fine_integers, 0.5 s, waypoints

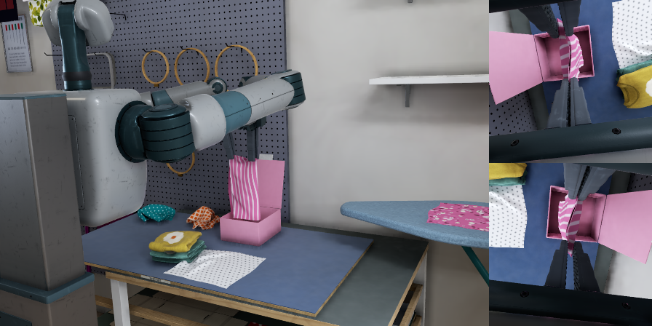R 769 -58 336, 14 10 -98, 99 -1 14, 10. L 767 33 336, 14 -11 -99, -99 -1 -14, 2. Base. Camera -728 -898 657, 85 50 -20, 50 -87 -4
76907,-5814,33587,21887,21928,2647,1038,76737,3326,33580,-22034,21925,-2675,222,0,0,0

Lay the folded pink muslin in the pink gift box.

76185,-5746,25664,21907,21944,2766,540,76216,3394,25555,-21909,21981,-2801,0,0,-9,5
